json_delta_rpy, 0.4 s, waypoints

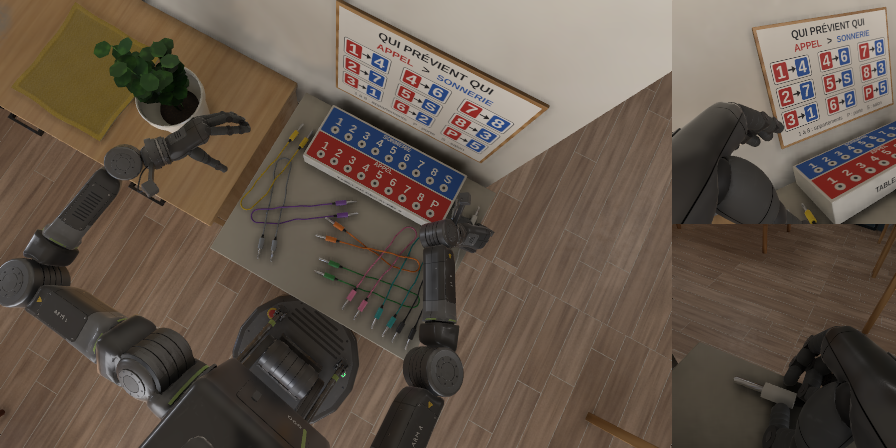R 716 -121 -3, 48 13 -87, 26 -97 0, 9, tips 18 30 106, 18 65 108, 6 44 74, -10 40 66, -22 39 60. L 425 442 227, 46 -54 -71, -83 2 -55, 96, tips 15 12 123, 21 -106 124, 4 -106 125, -13 -107 122, -28 -104 102. Base. Camera 339 72 1050, 12 10 -99, 64 -77 0

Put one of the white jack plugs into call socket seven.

{"right": {"position": {"x": -0.7, "y": 0.3, "z": -2.6}, "rotation": {"roll": 0.1, "pitch": 0.1, "yaw": -0.1}, "grip": 0.01, "thumb": {"thumb_x": -0.1, "thumb_y": 3.4, "thumb_z": 0.6}, "index": {"index_x": 0.2, "index_y": -8.0, "index_z": 0.0}, "middle": {"middle_x": 0.3, "middle_y": 0.1, "middle_z": 0.0}, "ring": {"ring_x": 0.2, "ring_y": 0.1, "ring_z": 0.3}, "little": {"little_x": 0.0, "little_y": 0.1, "little_z": 0.3}}, "left": {"position": {"x": 0.4, "y": 0.0, "z": 0.0}}, "base": {"forward": 0.1, "left": -0.1, "turn_left": 0.0}}
